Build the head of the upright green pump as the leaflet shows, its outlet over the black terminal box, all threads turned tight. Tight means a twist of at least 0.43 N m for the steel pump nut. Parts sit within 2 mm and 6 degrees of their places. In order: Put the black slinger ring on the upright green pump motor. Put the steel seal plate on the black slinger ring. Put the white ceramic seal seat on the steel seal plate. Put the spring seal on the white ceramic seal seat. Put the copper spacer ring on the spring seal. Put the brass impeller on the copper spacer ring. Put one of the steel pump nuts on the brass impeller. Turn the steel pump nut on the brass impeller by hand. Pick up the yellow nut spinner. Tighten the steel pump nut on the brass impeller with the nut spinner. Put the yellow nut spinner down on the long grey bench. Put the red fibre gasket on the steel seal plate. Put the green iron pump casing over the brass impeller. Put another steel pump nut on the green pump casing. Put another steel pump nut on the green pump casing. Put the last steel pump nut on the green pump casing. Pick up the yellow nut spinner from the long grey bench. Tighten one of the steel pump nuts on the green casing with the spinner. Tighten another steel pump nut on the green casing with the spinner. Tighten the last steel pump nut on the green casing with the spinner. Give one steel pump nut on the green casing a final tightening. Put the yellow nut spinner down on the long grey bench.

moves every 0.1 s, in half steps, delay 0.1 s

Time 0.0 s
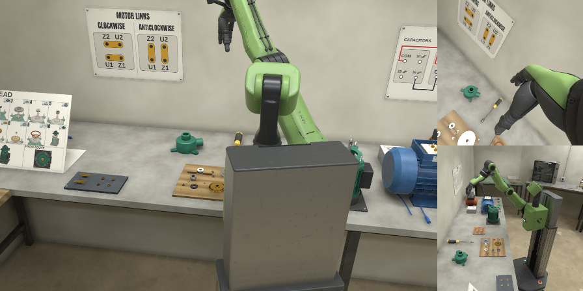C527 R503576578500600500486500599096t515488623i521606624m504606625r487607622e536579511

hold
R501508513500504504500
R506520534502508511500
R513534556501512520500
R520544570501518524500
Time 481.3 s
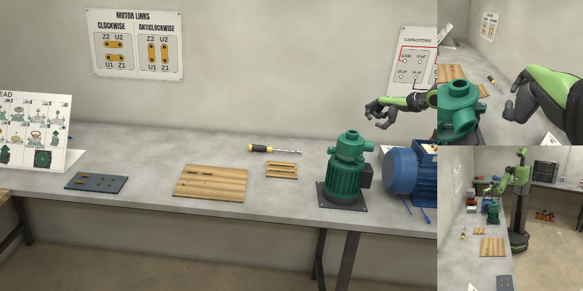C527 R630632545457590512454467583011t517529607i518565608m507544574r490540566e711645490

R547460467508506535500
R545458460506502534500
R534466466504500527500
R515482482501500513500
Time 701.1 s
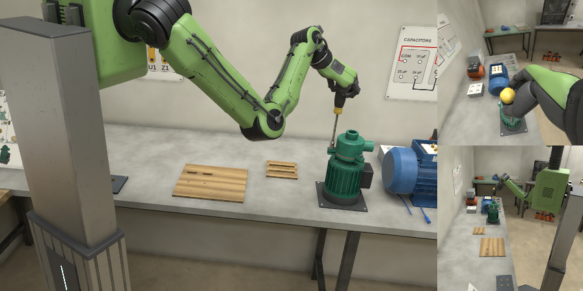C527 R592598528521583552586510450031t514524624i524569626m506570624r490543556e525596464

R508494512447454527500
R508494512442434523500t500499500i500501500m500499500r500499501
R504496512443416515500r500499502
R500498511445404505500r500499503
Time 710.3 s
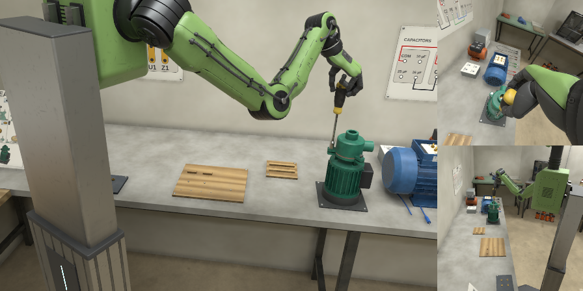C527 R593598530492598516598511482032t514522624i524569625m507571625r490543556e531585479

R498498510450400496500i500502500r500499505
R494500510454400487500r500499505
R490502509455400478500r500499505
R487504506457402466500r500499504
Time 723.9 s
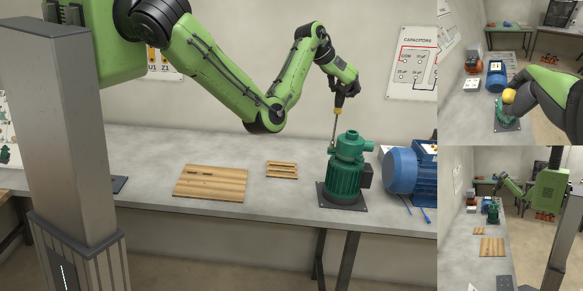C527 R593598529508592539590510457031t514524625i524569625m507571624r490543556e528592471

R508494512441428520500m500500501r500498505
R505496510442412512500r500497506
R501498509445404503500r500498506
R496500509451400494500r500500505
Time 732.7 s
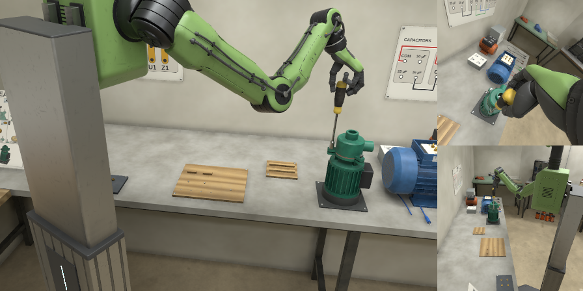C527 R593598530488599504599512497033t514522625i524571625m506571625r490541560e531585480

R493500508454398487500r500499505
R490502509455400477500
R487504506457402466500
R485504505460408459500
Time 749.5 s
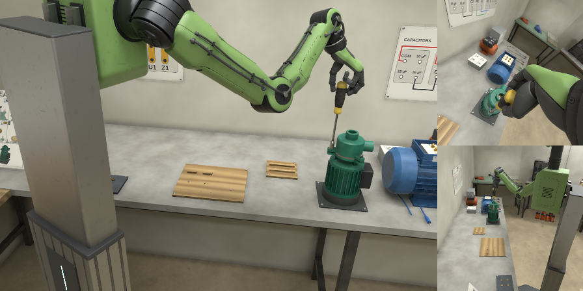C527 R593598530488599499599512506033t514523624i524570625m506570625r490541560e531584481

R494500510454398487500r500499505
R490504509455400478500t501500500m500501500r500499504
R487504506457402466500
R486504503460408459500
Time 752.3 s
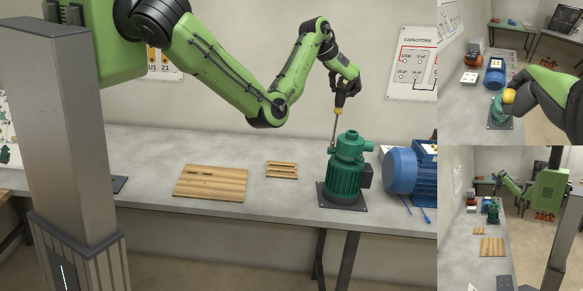C527 R593598528513590543588509454026t514526624i524567625m505568624r490542557e528592471

R496504500531512482500t504520494r499501499
hold
R500502506503500499500
hold
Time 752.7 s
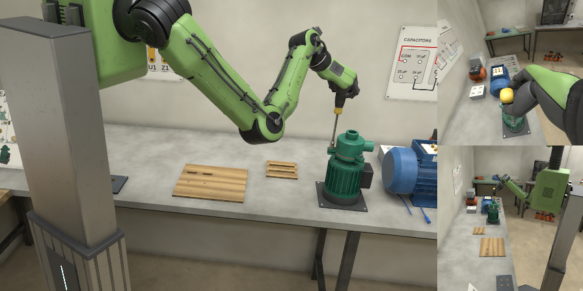C527 R593598528525579557586509449026t514526624i524567626m505568625r489543556e524598460

R499500504t503515496i499492498m501493498
R499500502499500504500t501505499i500497499m500498499
R500500504493498506500t500499500i500501500m500501500
R502498507483496511500t500498500i500502500m499502500
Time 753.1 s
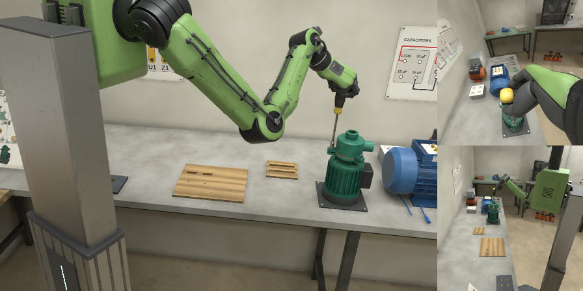C527 R592598528524580556585510449027t514525624i524567626m506568624r489543556e524598461

R503496508472490517500t500498500i499503500m500503501
R506496511457474524500
R508496512447454527500t500499500
R508494512442432523500i500502500r500499503
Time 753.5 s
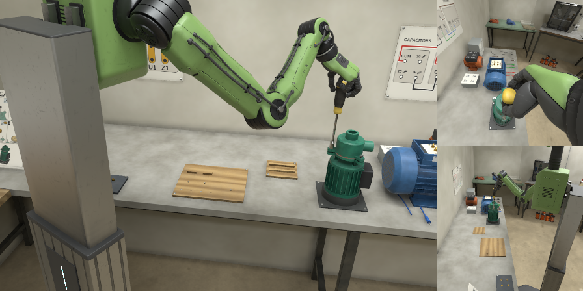C527 R593598529506593537591510459032t514523624i524570626m505571625r489543556e528593470

R505496510440416516500t501499500i500501500r501498506
R501498509445404505500r501497507
R496500509450400496500m501500500r500499506
R494500510454398487500r500500504
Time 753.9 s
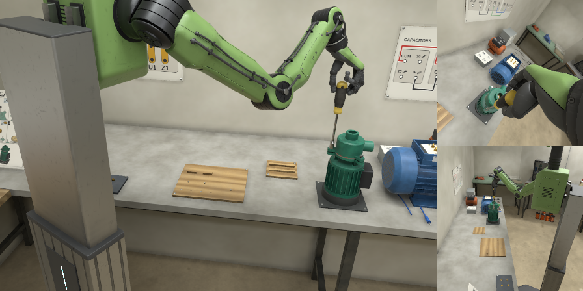C527 R593598530489599493598512514034t514522624i524571626m506571625r490540562e532584481

R490502509455400477500r500500503
R487504506457402466500m500501500
R485504505460408459500
R487504501468426460500
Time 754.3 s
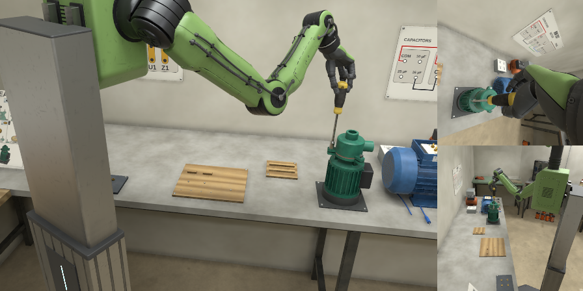C527 R592598530524591465568510573034t515522624i524571626m506571625r490540566e528588481

R489502500479448466500
R494502500488472480500
hold
hold
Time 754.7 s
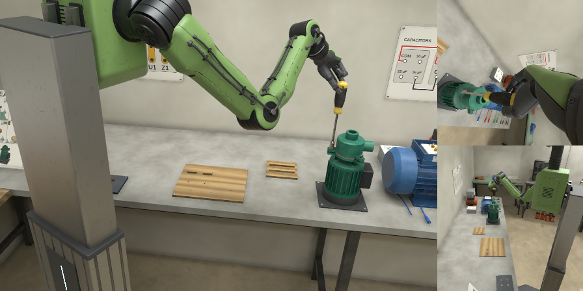C527 R592598530552578466543510590034t515522624i524571626m506572625r490540566e523596475

R501500503500500500500
hold
hold
hold
hold
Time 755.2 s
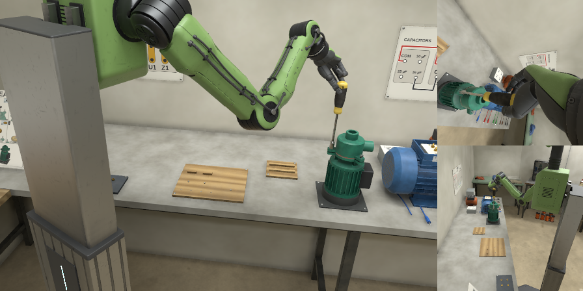C527 R592598530553578466543510590034t515522624i524571626m506572625r490540566e523596475

R500500500501502503500t500505500i500494500m500495500
R500500500501504503500
R500498500502508505500t500505500i500494500m500495500
R503498499505514510500t500499500i500499500m500495500
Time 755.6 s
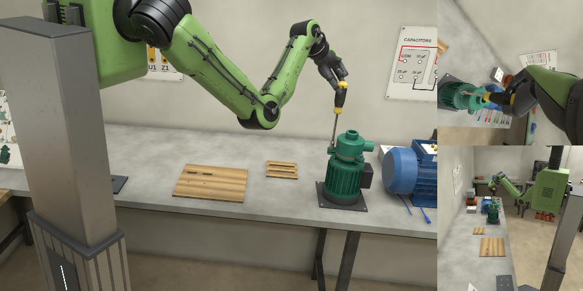C527 R592598530551579466545510589027t515525624i524567626m506568625r490540566e524595475

R506498500510528519500t501507499i500496499m500497499
R508498501515542527500t502515496i499493498m500495498r500500497
R509498499526560533500t502523494i499490497m500493497
R511498498532576534500t502520494r500500497
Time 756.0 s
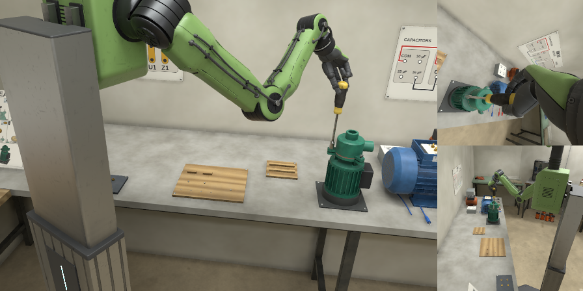C527 R592598530529589464563511577025t515526624i524565626m506566625r490540564e526591479

R511498494536586529500t502520494i498489497m499491497r500500497
R509500493538588523500
R505500491541590516500t501520494r500500497
R502500490543592510500
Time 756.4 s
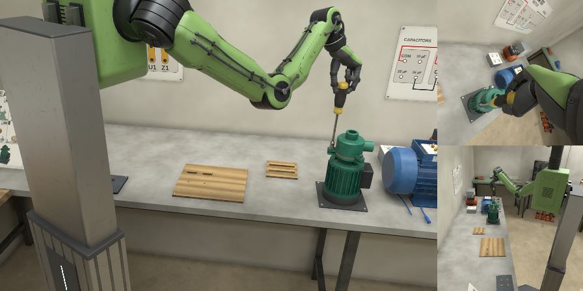C527 R593598530493598483594512531023t515527624i523564625m506566624r490540561e531584482

R499502491547588501500r500501497
R497502492550586493500
R492504493558578484500
R490506492563568475500i499491497r500501498
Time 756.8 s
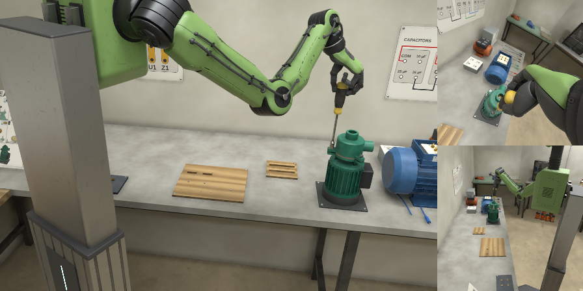C527 R593598529496597523596511472023t515526624i523563625m505566624r490541558e531587478

R490508494560546472500
R493508495551526472500
R496506500530512484500t501521494m500492499r500501500
R499504504513504494500
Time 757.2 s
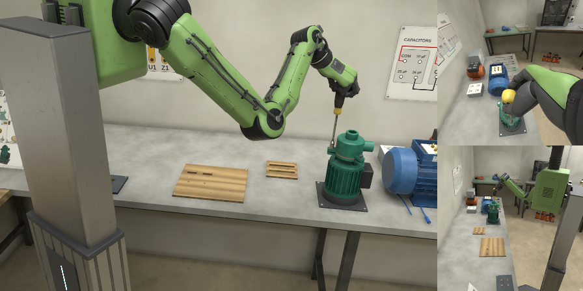C527 R592598528524580555586509449023t515527624i523563625m506566624r490542556e525597463

hold
hold
R500502504497498501500t501516496i499494498m500493498
R500502504492496505500t500505499i500498500m500498500
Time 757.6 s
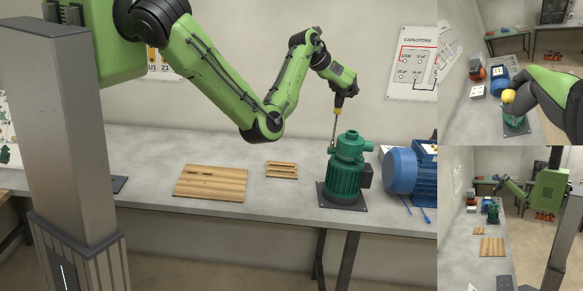C527 R592598528525578557585510448023t514527624i523563625m506567625r490543556e524598461

R502500505482494513500t500499500i500501500m500501500
R505498508472488517500t500498500i500502500m500502500
R508498514457472522500t500497500i500503500m500503500
R508496514447454527500t500497500i500504500m500504500
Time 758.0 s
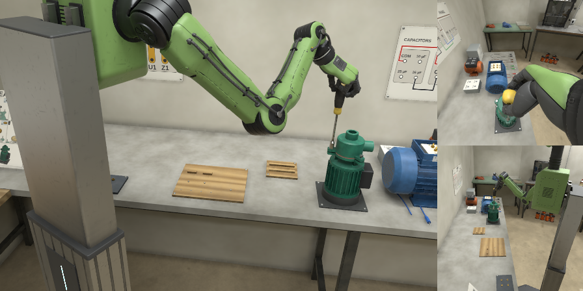C527 R593598529514588545588510453028t514524625i523565625m506568625r490543556e526595467

R506494511442434523500i500505500m500503500r500500501
R505494510440416516500i500504500m500501500r500498505
R500496511445404505500t501500500r500499505
R498498512450400496500r500499505
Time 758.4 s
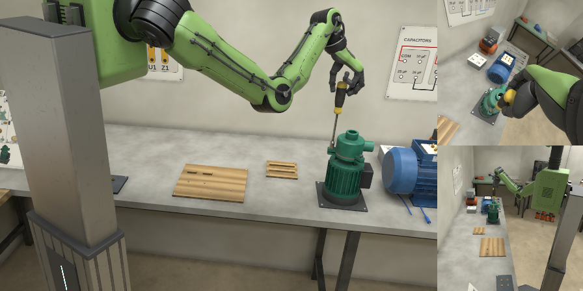C527 R593598530488599504599512497034t514522625i523570626m506572625r490541559e531585479

R494502510454398487500r500499505
R490502509455398478500r500499504
R487504506457402466500
R486504503460408459500r500500501
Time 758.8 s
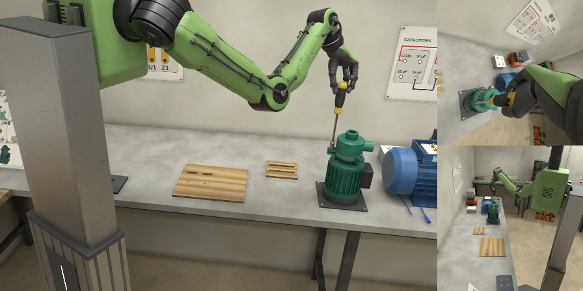C527 R593598530511594469579511561034t515522624i523571626m506571625r490540565e530585482

R487504501468426460500r500500501
R489502500479448466500
R494502500489472479500
hold
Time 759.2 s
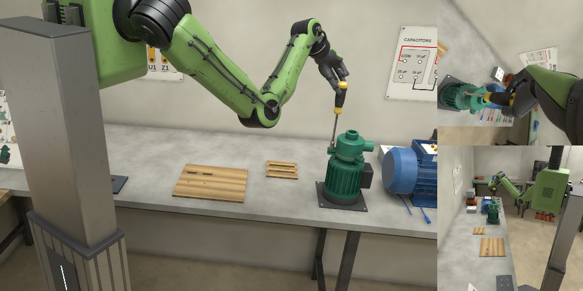C527 R592598530551579466545510589034t515522624i523571626m506571625r490540566e524595476

hold
R501500503501502503500t500503500i500497500m500499501
R501500503500504504500t500506500i500494500m500496501
R502500501503508508500
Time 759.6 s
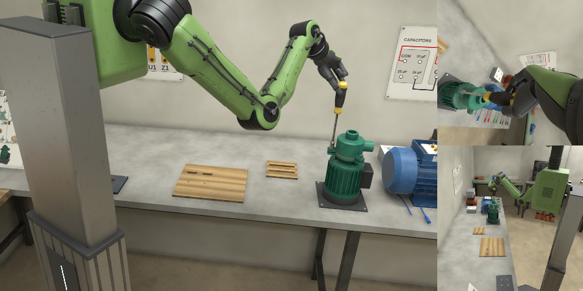C527 R592598530552578466544510589032t515523625i523570626m506571625r490540566e523596475

R502498501505514510500t500500499i500499500m500494500
R504498500510526519500t501505499i500496499m500498499
R509498499515542527500t501514497i499493498m500495498r500500498
R511498498526560533500t501518496i499491498m500495498r500500497
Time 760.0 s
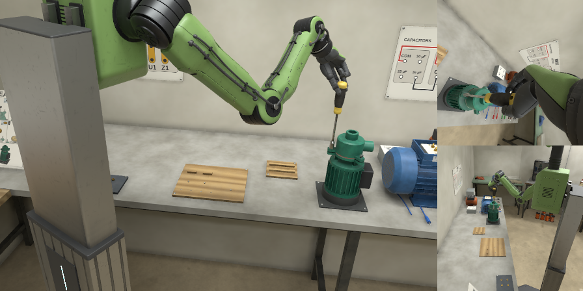C527 R592598530538585464555510583029t515523625i524567626m506567626r490540566e525593478

R511498498532576534500m500495498
R508498495538586530500r500500497
R507498492538588523500r500500497
R506498490541590516500
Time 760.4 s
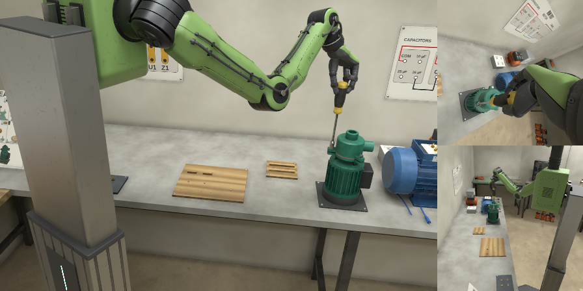C527 R593598530499597476589511544027t514525624i524567626m506567625r490540562e530585482

R504500491542590508500r500500497
R499500491547590501500
R495500490550586493500
R493502491556578483500t503518495i499491497m500494498r500501498
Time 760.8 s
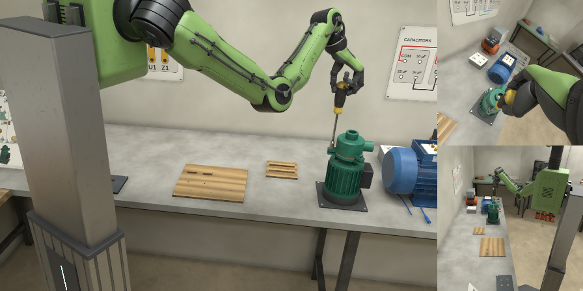C527 R593598529491599513598511486027t514525624i524567626m506567624r490540559e531585480

R491504490562568477500t503517496m500494499
R490506492560548472500t503518495i499490497r500501498
R493506495549526472500t503520494i498490497m500492498r500501499
R496504499531510482500t504521494i498489497m500491498r500501499
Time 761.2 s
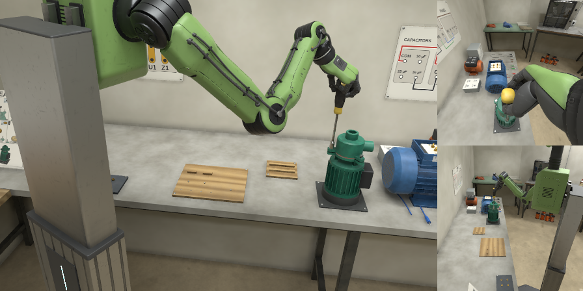C527 R593598528519584550586509451026t514526624i524566626m506568625r490542557e527595467

Rr500501499
hold
hold
hold
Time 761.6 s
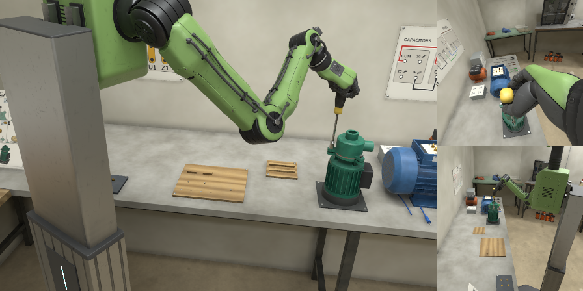C527 R593598528525579556586509449026t514526624i524567626m506568625r490543556e524598461

hold
R499500502499500502500t502511498i499494499m500495499
R500498504493500506500t501500500i501500500m500499500
R502498507484496513500t500499500i500501500m500501500
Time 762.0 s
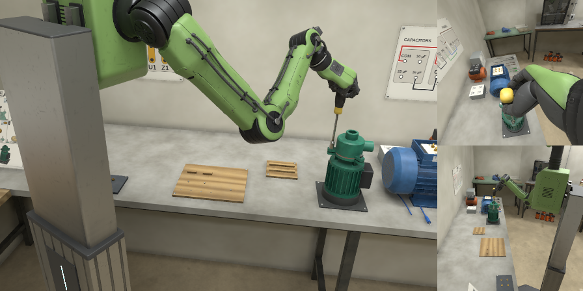C527 R593598528524579556586509449027t514525624i524567626m506568625r490543556e524598461

R503496508474490518500t500498500i500503500m500503500
R505496508459474523500t500498500i499503500m500504500
R507494509447454527500
R508494512440432522500i500503500m500501500r500499503
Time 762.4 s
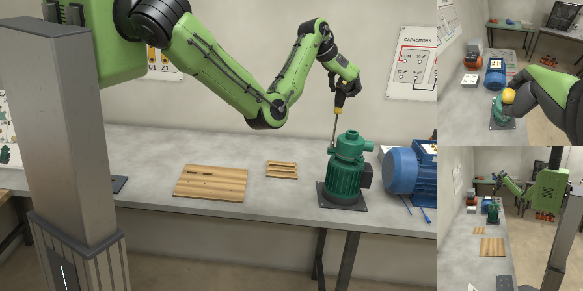C527 R593598529502595532592511463033t514523625i524570626m506572625r490543556e529590474

R506496513440414516500i500502499r500499505
R500500511445404505500t501500500r500499505
R496500509450400496500i500500499r500499505
R492500510454400487500i500499500r500499505
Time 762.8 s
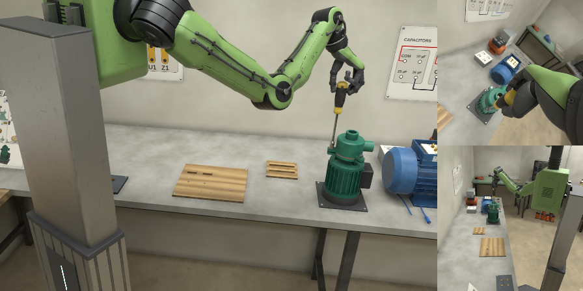C527 R593598530489599493598512514035t515522625i524572625m506572625r490541561e532584481

R490500509455400478500r500499504
R489504506457402466500
R488504504460408459500r500500501
R487504501468426460500r500500501
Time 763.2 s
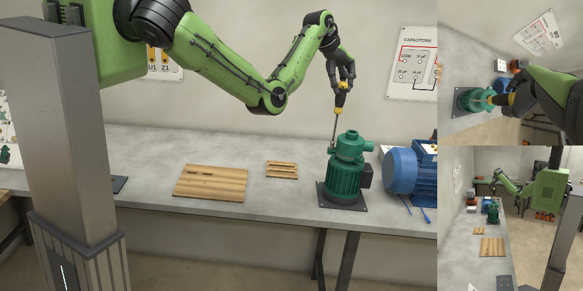C527 R593598530524591465568510572034t515522625i524571625m506572625r490540565e528588481

R489504500479446466500
R494502500488472480500
hold
hold
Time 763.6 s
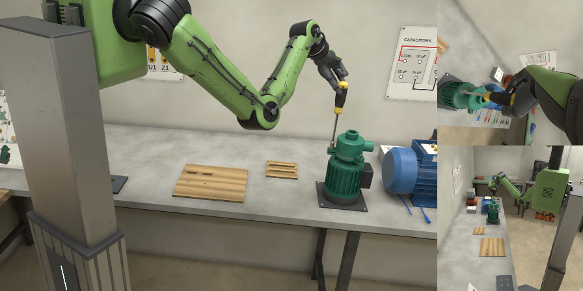C527 R592598530552578466544510589034t515522625i524571625m506572625r490540566e523595475

R499502502500500500500
hold
hold
hold
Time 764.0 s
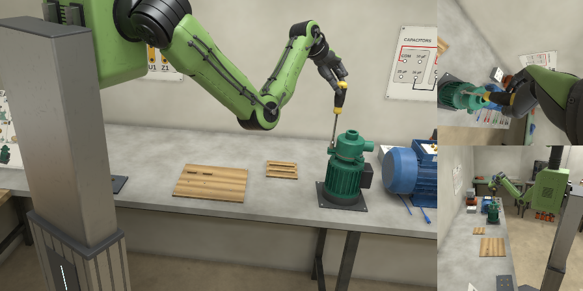C527 R592598530552578466543510590034t515522625i524571625m506572625r490540566e523596475

hold
R500500500502502501500t500505500i500495500m500496500
R502500501501504503500
R502498501502508507500t500505500i500495500m500496500
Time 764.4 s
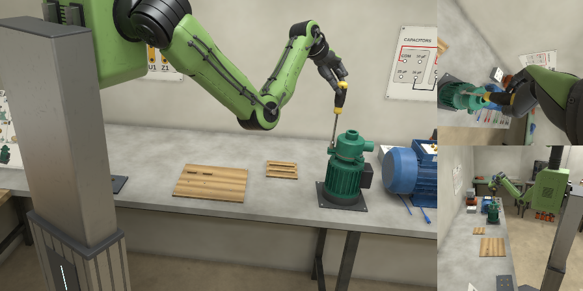C527 R592598530552579466544509589029t515525625i524569625m506570625r490540566e523596475

R502498501505514510500t500500499i499500500m500496500
R504498501510526519500t500502499i499499500m501500500
R508496501516542525500t501510498i499496499m500498499r500500499
R511496500526560533500t501518496i499492498m500495498r500500497
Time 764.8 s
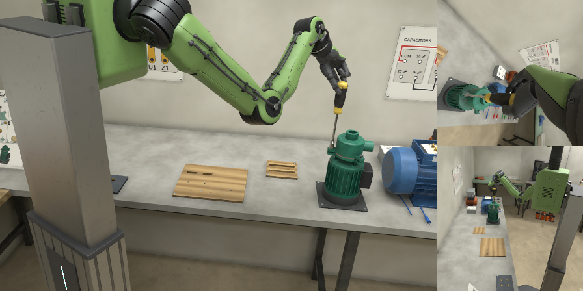C527 R592598530538585464555510583027t515525624i523567626m506568625r490540566e525593478

R512498496532576534500t502521494i499490497m499491497
R511498494538586530500t501519494i499489497r500500497
R507498492538590523500m500491497r500500497
R504500491541590516500
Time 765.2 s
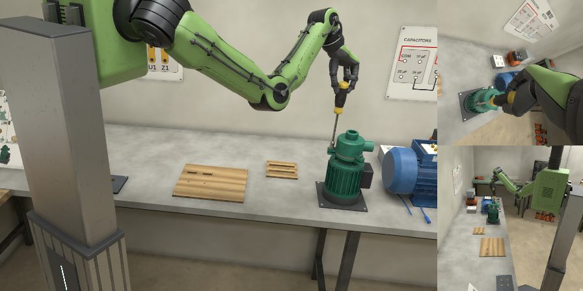C527 R593598530500597476589511544023t516528624i524566625m506567624r490540562e530585482

R502500490541590509500t501519494r500500497
R499500491546590503500
R497502492550586493500t501520494i499492498r500501497
R492504493558578484500
